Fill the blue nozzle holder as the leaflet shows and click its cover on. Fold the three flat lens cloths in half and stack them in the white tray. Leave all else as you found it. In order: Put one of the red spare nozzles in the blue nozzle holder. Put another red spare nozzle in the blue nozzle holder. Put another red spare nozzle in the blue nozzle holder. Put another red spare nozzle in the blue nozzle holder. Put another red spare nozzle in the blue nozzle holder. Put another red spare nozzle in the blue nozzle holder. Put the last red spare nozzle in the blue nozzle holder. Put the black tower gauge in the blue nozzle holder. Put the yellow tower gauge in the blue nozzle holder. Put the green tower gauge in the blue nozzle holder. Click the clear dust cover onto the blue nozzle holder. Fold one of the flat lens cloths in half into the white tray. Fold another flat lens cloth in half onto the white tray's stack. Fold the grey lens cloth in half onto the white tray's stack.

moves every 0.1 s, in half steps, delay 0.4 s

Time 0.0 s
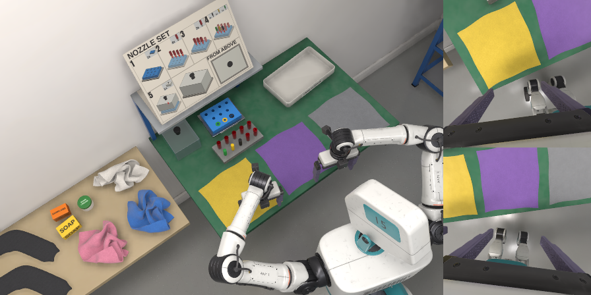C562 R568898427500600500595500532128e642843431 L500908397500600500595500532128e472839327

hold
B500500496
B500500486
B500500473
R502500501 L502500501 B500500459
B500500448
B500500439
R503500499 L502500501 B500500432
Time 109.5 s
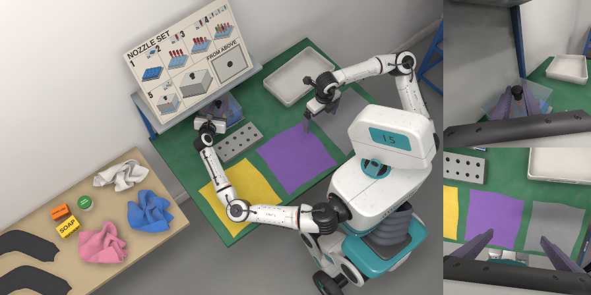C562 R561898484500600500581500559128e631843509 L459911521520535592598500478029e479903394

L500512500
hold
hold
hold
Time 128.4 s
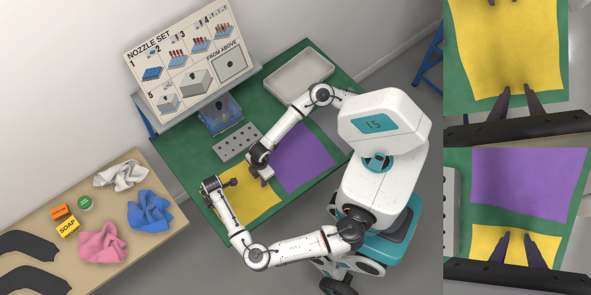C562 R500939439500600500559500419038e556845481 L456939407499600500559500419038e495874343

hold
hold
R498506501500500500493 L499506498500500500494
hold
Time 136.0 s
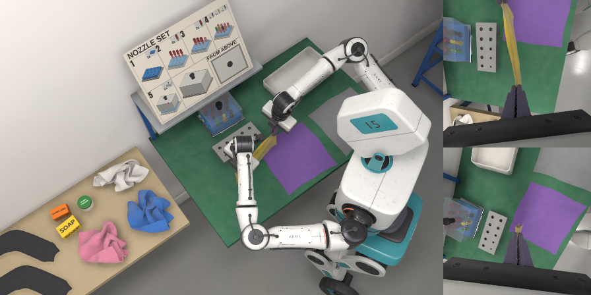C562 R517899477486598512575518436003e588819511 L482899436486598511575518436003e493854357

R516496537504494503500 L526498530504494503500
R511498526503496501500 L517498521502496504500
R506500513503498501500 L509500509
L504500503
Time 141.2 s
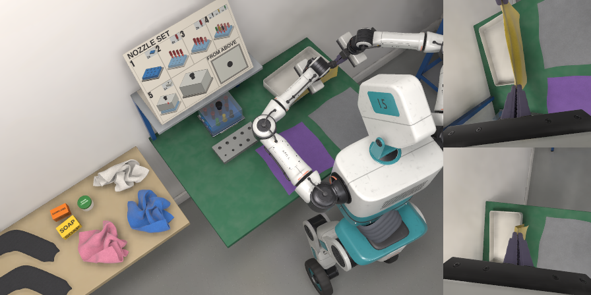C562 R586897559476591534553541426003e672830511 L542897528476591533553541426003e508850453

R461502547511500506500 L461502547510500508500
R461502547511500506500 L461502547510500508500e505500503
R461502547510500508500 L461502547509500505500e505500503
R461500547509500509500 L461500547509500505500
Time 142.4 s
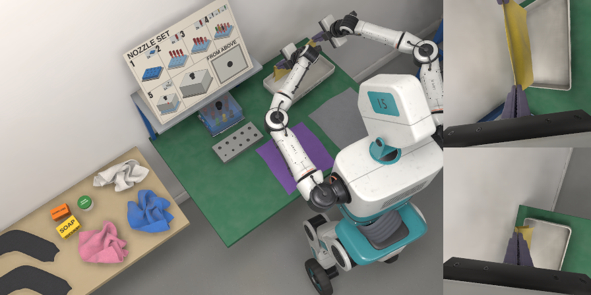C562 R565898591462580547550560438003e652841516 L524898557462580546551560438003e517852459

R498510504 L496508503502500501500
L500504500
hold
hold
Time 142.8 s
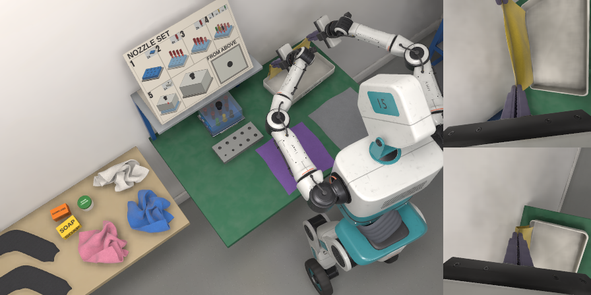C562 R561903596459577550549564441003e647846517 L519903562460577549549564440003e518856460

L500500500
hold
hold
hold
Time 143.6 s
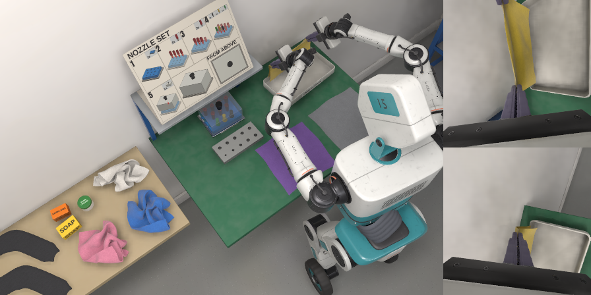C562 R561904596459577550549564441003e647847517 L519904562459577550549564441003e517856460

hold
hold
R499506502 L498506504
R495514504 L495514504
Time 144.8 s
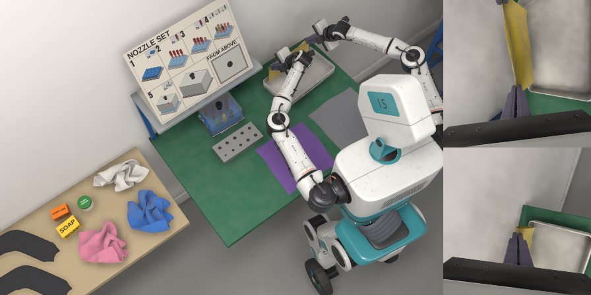C562 R560910597460577549549563440003e645850517 L519910563460578549549563440003e518860460

R521516475493500496500 L521518475493500496500e492494493
R522520473491500495500 L521520475493500496500e493506496
R522526473492500493500 L522526473492500493500e494512499
R522530473494500494500 L521530475492498493500
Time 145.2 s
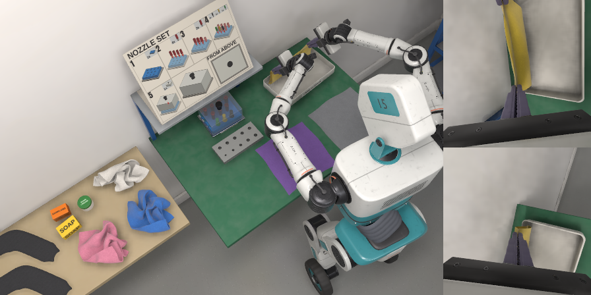C562 R563913594461579548550561439003e648849517 L521913560462579547550561439003e517861460

R519528478494500494500 L517528477494500494500
R513522484 L514522483
R508514490496500498500 L506512489496500498500
L502504496
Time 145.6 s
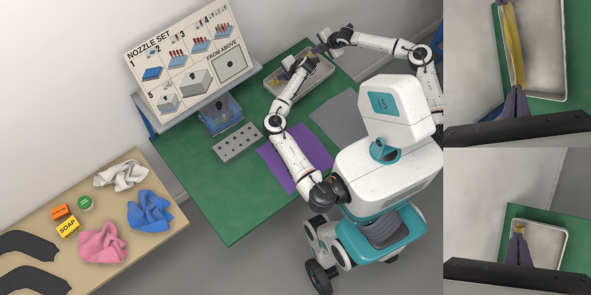C562 R567918588465583543553556436003e652848518 L526918554465583543553556436003e515861459

hold
hold
hold
R503506495 L505506496
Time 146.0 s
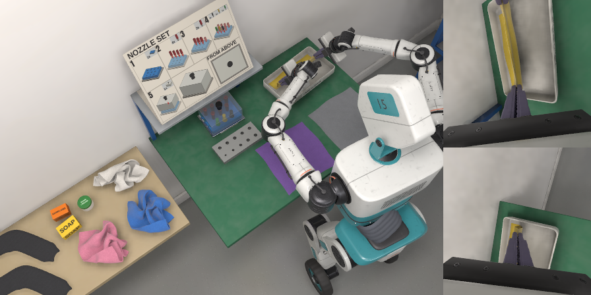C562 R570922585466585541554553434003e654849518 L528922551467585541554553434003e514863458

R509512489 L508512490
R513520484497500496500 L510522485498500499500
R515526481494500494500 L515528481496500495500
R518532480494500494500 L519530478494500494500
R518530480 L519528478496500495500
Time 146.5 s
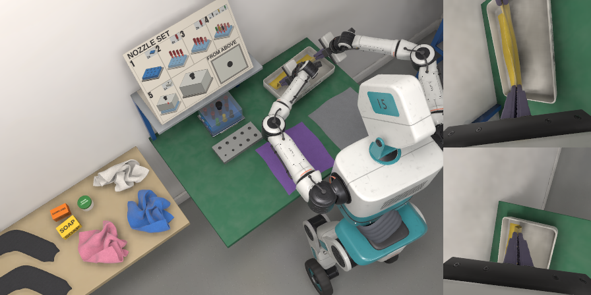C562 R570923584466585541554553434003e655849518 L529923550467585541554553434003e514863458

R518526480496500498500e511498501 L518526480495500497500
R515524481495500497500e509500500 L514526483495500497500
R512522486496500495500e503500499 L510522485496500495500
R509520489496500495500 L509518489
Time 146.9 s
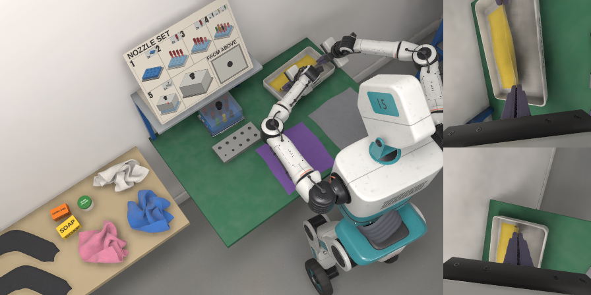C562 R574929580469587538555549433003e657850518 L532928546469587538555549432003e513866458

R505510491 L507512492
R505506496 L505506496
R503502499 L501502498
hold
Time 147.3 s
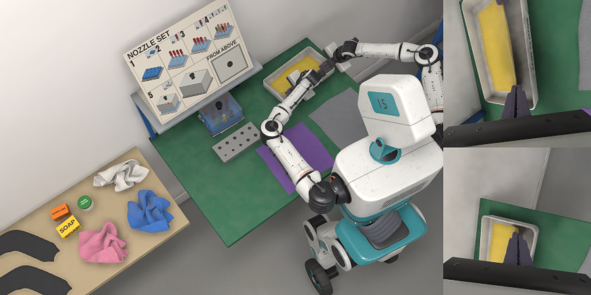C562 R577934577471589536556546431003e659850518 L535933543471589536556546431003e512868457

hold
L500500500
R500500500500500500516 L500500500500500500516
hold
hold
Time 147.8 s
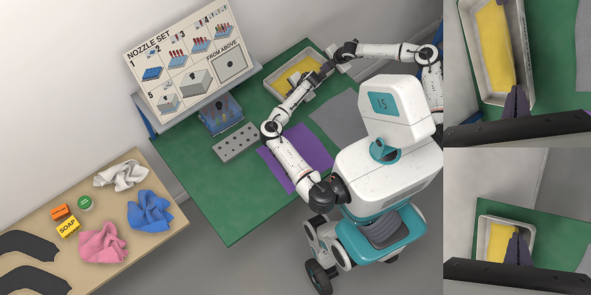C562 R577935576472589535557545431003e659850518 L536935542471589536556546431003e512869457

hold
hold
hold
hold
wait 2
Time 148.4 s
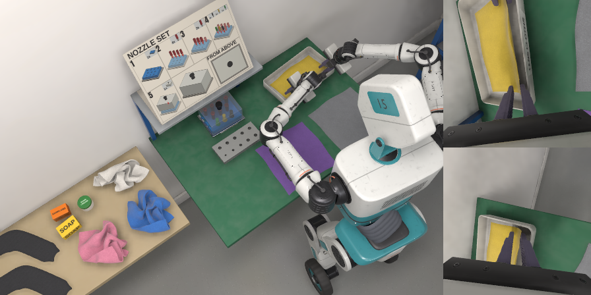C562 R577935576472589535557545431019e659850518 L536935542471589536556546431019e512869457

R501496498 L501496498
R503490495 L505490496
R506486494 L506486494
R507482492 L506482494
R507478492 L507478492
R508474490 L509474489
R509470487 L509470487
R512466486 L510466485
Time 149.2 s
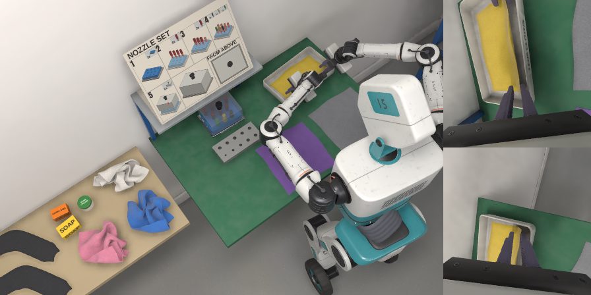C562 R578933575472589535557545431019e661848518 L537933541471589536556546431019e511868457

R513462484 L513462484e501474498
R513458484 L513458484
R513460484 L513460484
R510466485 L509466487
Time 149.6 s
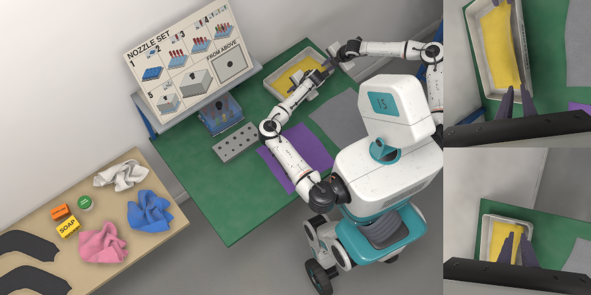C562 R580926573471589535556545431019e665844517 L539926539471589536556546431019e510865456

R507480492 L507480492
hold
hold
hold
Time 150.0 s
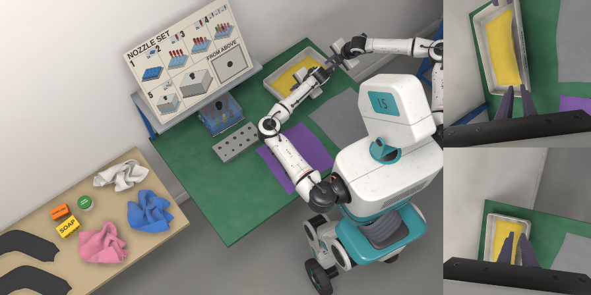C562 R583918569471589535556545431019e669840515 L541918535471589536556546431019e510860456

R498500483498500499503 L497500485496500498503
R497500464495502497507 L493500467493500496507
R495498447492502493500 L491500447492502493500
R492498432490502492513 L488500434490504492513
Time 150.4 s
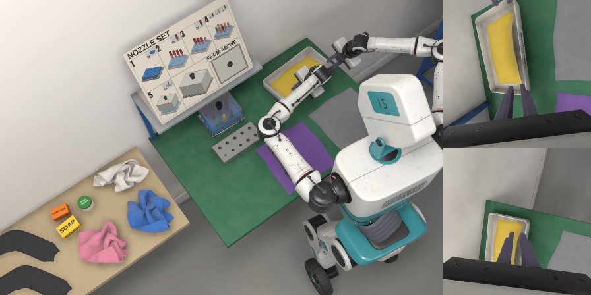C562 R583916569472589535557545431019e670839515 L542916535471589536556546431019e510859456

R492498420489504491500e482474490 L486498426489504491500
R492498416487504491505 L486498422487504491506e454496459
R491498413488504489500 L486498417485504490500
R490498415487504491504 L485498416485504490503
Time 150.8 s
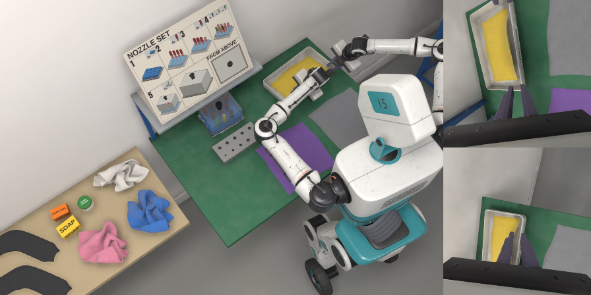C562 R583916560475591532557541429032e669837514 L540916526475591532557541428032e503860451

R487502415487504491500 L481502419487504491500
R483504415489504491500 L479506422488504493500
R477510417490504492500 L475510422488502493500
R474512419489502494504 L472514423488502493504
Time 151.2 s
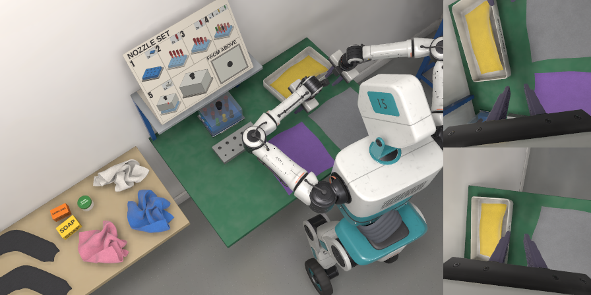C562 R581915541482595524557530424041e664831512 L537915509482595524557530423041e493860441

R471514420489502494500 L471514425489502494500
R472514418489502494500 L471514425489502494500
R472514418489502494500e446494486 L469514424489502494500
R472514418489502494503 L469514424489502494503e473502425
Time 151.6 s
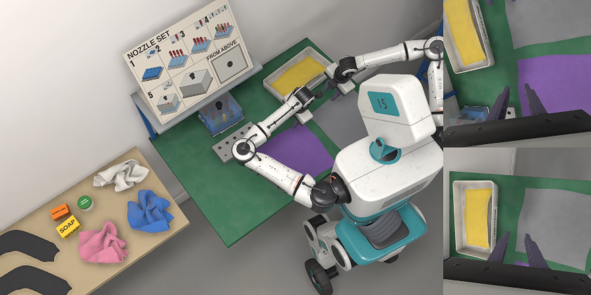C562 R576917523488598517556521420045e655829511 L532917492488598517556521420045e484862429

R471512420490502492500 L471512425489502494500
R473512421490502492500 L471512425489504494500
R471514420491504495500 L469514424489504494500
R472516423491504495503 L470514426490502492500
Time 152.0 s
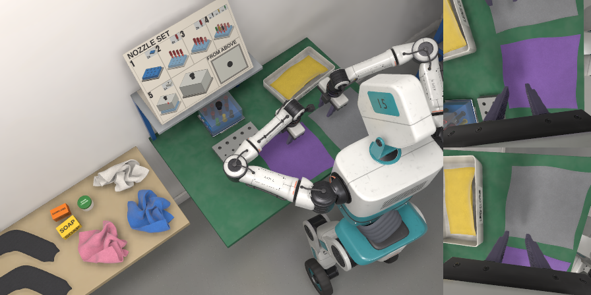C562 R571920507492599511556513418045e646828510 L526920477492599511556513418045e478864418

R478524436493502496500 L477524442491500495500
R486532456495500497500 L485534462495500497503
R493538480496500500500 L493536480496502498500
R497536494 L497534494
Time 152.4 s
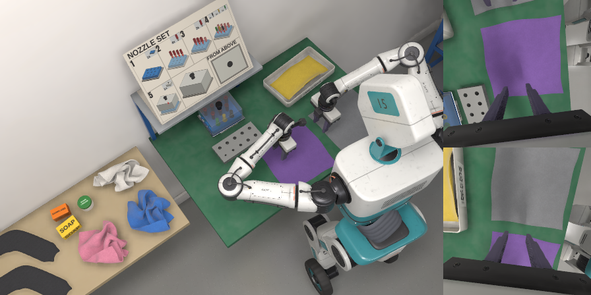C562 R565922490498600504554505416048e634829506 L520922460497600504554505416048e474865400

R500520500 L500522500
R500506500
hold
hold
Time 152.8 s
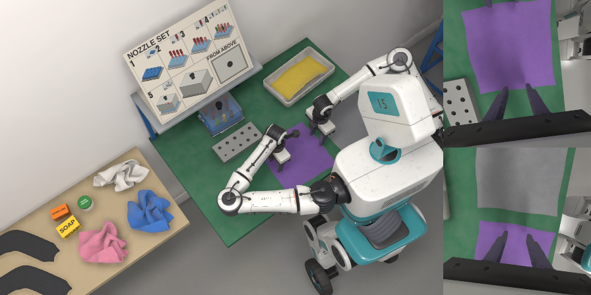C562 R561929480500600500554500416051e626832504 L516929451500600500554500416048e473867389

hold
hold
R502508501500502500500 L498508504500502500500
R504516500500504500500 L497516505500504500500
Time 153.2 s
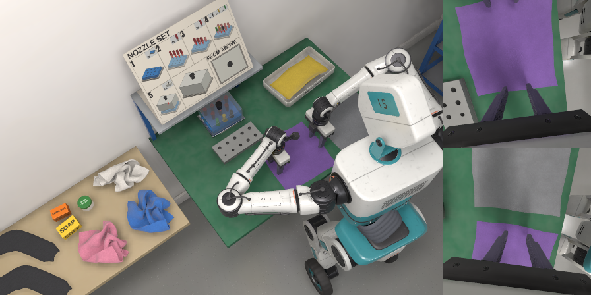C562 R561932480500600500554500416051e625834505 L516932451500600500553500415051e473868389

R503520499 L498520504
R500522500 L499520502
R498520499 L500520500
R500516500 L500518500
R500512500 L500514500
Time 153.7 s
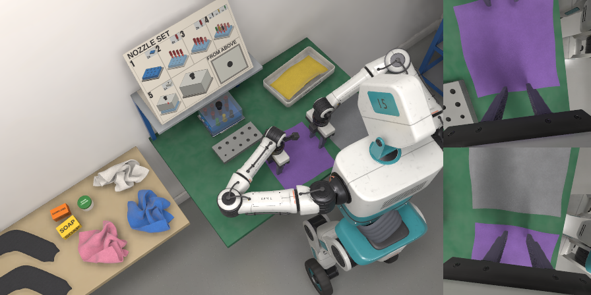C562 R562934480500600500552500415051e625835505 L516934452500600500552500415051e473869389

R500510500 L500510500
R500508500 L500506500
R500506500 L500506500
hold
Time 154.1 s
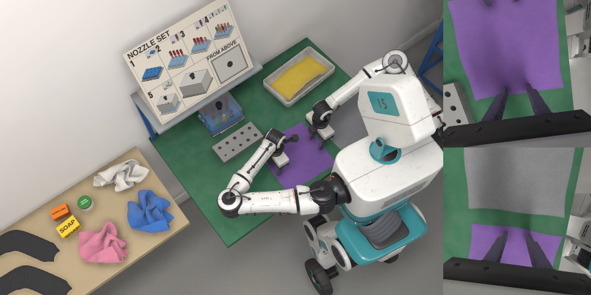C562 R561938480500600500552500415051e624837505 L516938452500600500552500415051e474870389

hold
R500506500500500500493 L500506500500500500493
hold
hold
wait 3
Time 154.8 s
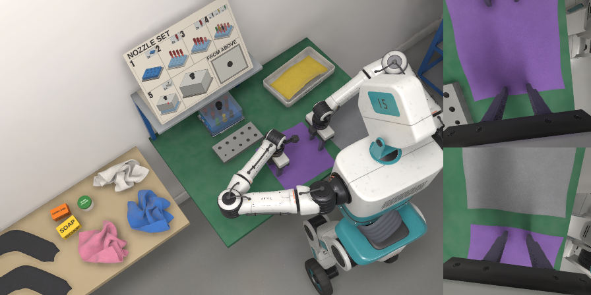C562 R561939480500600500552500415051e623837505 L516939452500600500552500415051e474870389

hold
hold
R500506500500500500493 L500506500500500500493
hold
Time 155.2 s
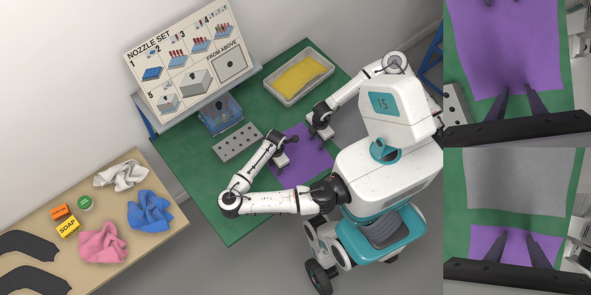C562 R561939480500600500552500415051e623837505 L516939452500600500552500415044e474870390

hold
hold
R499506502500500500493 L499506502500500500493
hold
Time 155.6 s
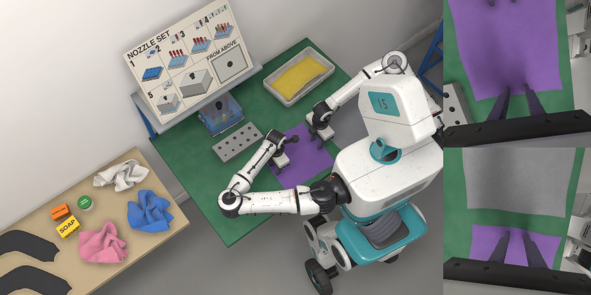C562 R561939480500600500552500415038e623837505 L516939452500600500552500415038e474870390

hold
hold
R499506502500500500494 L500506500500500500493
hold
hold
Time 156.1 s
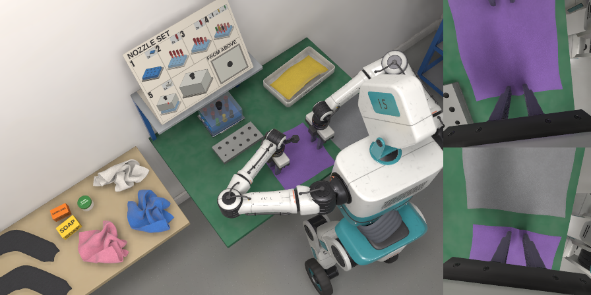C562 R561939480500600500552500415032e623837505 L516939452500600500552500414032e474870390

hold
R500506500500500500493 L499506502500500500494
hold
hold
hold
